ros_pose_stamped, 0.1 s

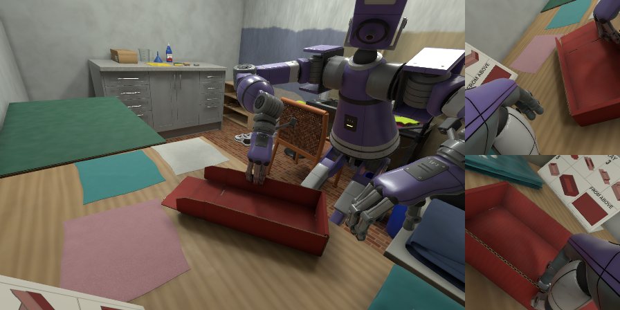R 541 23 52, 1 0 -100, 75 66 1, 0, tips 16 37 124, 22 50 125, 6 49 125, -13 48 122. L 544 329 148, -5 3 -100, -82 57 6, 85, tips 15 3 124, 21 -97 125, 4 -97 125, -13 -97 122. Base. Camera 936 391 406, -54 -70 -46, -81 58 8
right_pose: {position: {x: 0.5406, y: 0.0233, z: 0.0523}, orientation: {x: 0.413, y: 0.911, z: 0.004, w: 0.005}}
right_gripper: {position: 0.0000}
right_thumb: {thumb_x: 0.0156, thumb_y: 0.0374, thumb_z: 0.1241}
right_index: {index_x: 0.0216, index_y: 0.0497, index_z: 0.1255}
right_middle: {middle_x: 0.0055, middle_y: 0.0492, middle_z: 0.1248}
right_ring: {ring_x: -0.0132, ring_y: 0.0476, ring_z: 0.1218}
left_pose: {position: {x: 0.5440, y: 0.3285, z: 0.1478}, orientation: {x: 0.461, y: -0.887, z: -0.024, w: 0.013}}
left_gripper: {position: 0.0848}
left_thumb: {thumb_x: 0.0146, thumb_y: 0.0030, thumb_z: 0.1244}
left_index: {index_x: 0.0206, index_y: -0.0969, index_z: 0.1254}
left_middle: {middle_x: 0.0039, middle_y: -0.0968, middle_z: 0.1253}
left_ring: {ring_x: -0.0129, ring_y: -0.0970, ring_z: 0.1216}
base: {forward: 0.0000, left: 0.0000, turn_left: 0.000}

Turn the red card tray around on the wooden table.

right_pose: {position: {x: 0.5406, y: 0.0233, z: 0.0543}, orientation: {x: 0.414, y: 0.910, z: 0.003, w: 0.005}}
right_thumb: {thumb_x: 0.0185, thumb_y: 0.0686, thumb_z: 0.1092}
right_index: {index_x: 0.0185, index_y: 0.0302, index_z: 0.1163}
right_middle: {middle_x: 0.0052, middle_y: 0.0423, middle_z: 0.1206}
right_ring: {ring_x: -0.0121, ring_y: 0.0434, ring_z: 0.1197}
left_gripper: {position: 0.0847}
left_thumb: {thumb_x: 0.0147, thumb_y: 0.0022, thumb_z: 0.1244}
left_index: {index_x: 0.0207, index_y: -0.0977, index_z: 0.1253}
left_middle: {middle_x: 0.0039, middle_y: -0.0966, middle_z: 0.1253}
left_ring: {ring_x: -0.0128, ring_y: -0.0965, ring_z: 0.1216}
